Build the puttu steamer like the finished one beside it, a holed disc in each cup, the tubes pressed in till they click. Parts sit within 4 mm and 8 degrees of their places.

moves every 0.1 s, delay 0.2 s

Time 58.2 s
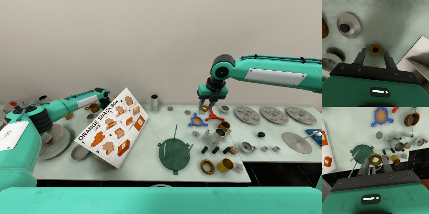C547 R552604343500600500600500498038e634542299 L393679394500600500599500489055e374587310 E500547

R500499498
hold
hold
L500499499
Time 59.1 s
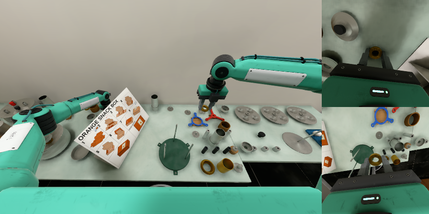C547 R552604343500600500600500498038e634542299 L393682394500600500599500489037e376590310 E500547

L501493499500500500490
L501484499
L500471499e494484501
L500459499
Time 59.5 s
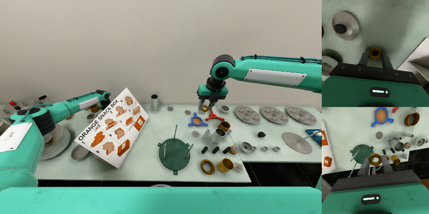C547 R552604343500600500600500498038e634542299 L393681394500600500599500489037e375590310 E500547

L500452499
L500449499
L500448499499499500500
L500449499499497500500e495477500
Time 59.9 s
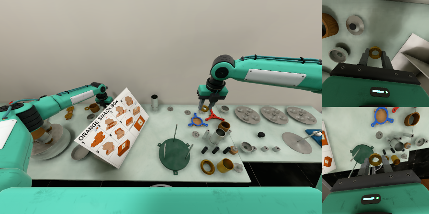C547 R552604343500600500600500498038e635542299 L393660394500600501599500489037e368579307 E500547

L501451499500495500500e496477501
L500456499500494500500
L500469499500495499500
L501481499500497499500
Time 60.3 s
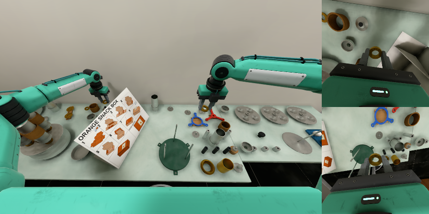C547 R552604343500600500600500498038e634542299 L393639394500600500600500496037e365569306 E500547

L500490499
L500496499
hold
hold
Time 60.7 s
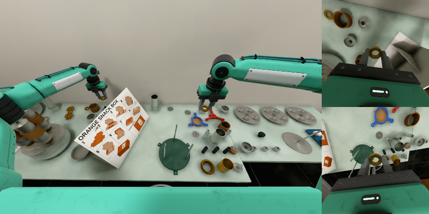C547 R552604343500600500600500498038e634542299 L393634394501600500600499498037e364567306 E500547

hold
hold
hold
L501499498
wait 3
B501501500
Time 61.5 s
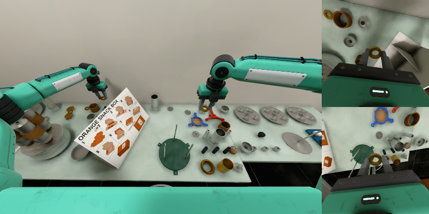C547 R552604343500600500600500498038e634542299 L393634394500600500600500498037e364568305 E500547

B502505502
B504510503
B506516505
B509521507
B511526508
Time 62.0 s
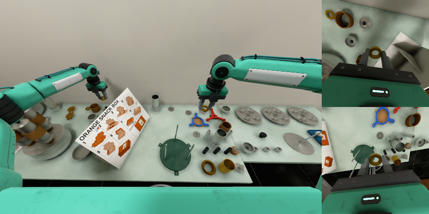C547 R552604343500600500600500498038e632542300 L393634394500600500600500498037e362568306 E500547

B513531510
B514536512
B516540513
B518545514
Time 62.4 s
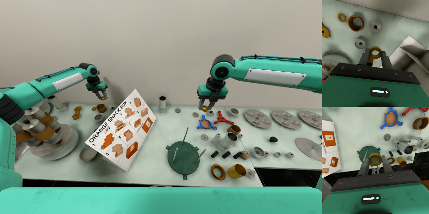C547 R552604343500600500600500498038e631542301 L393634394500600500600500498037e361568306 E500547

B519549515
B521552516
B522555518
B523558519
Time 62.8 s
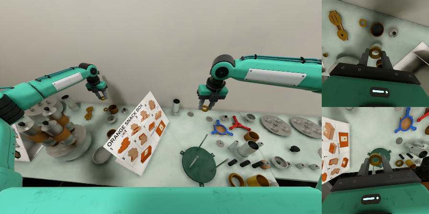C547 R552604343500600500600500498038e631542301 L393634394500600500600500498037e360568306 E500547

B524561520
B525563520
B526564521
B526566521
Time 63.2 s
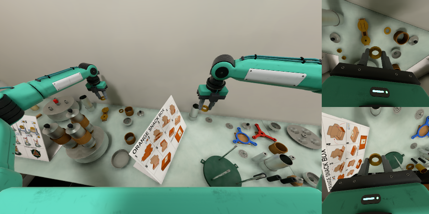C547 R552604343500600500600500498038e634542299 L393634394500600500600500498037e364568305 E500547

B526567521
B526567521
B527567522
B527567522
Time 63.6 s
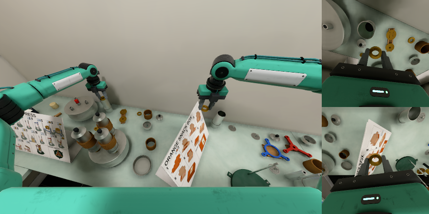C547 R552604343500600500600500498038e634542299 L393634394501600500600499498037e364567305 E500547

B526565521
B525564520
B525563520
B524561519
